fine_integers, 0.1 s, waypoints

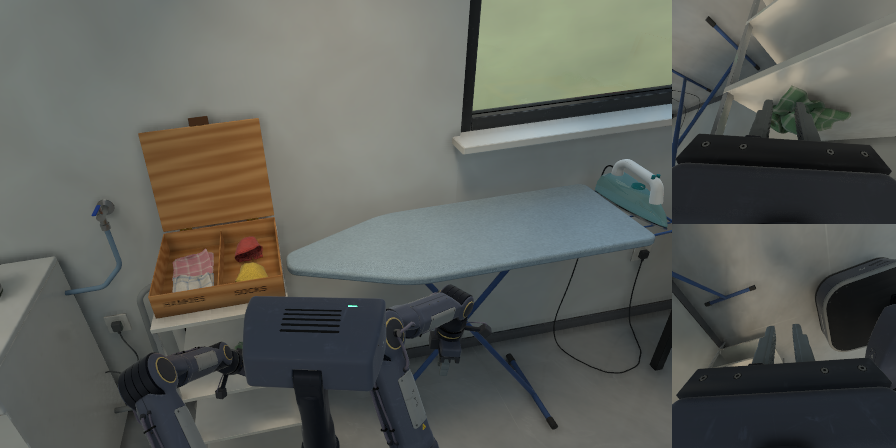R 389 -368 732, 0 9 -100, -97 25 2, 22. L 634 142 599, 45 -35 -82, 60 80 -1, 29. Base. Camera -424 17 1745, 84 -13 -53, -20 -98 -7
38856,-36784,73200,-18864,24378,1066,2175,63433,14181,59910,8077,24301,-2641,2897,0,0,0

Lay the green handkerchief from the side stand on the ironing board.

38869,-36821,73139,-18882,24364,1107,2175,64243,14078,59349,8828,23830,-3050,2897,-71,-17,2
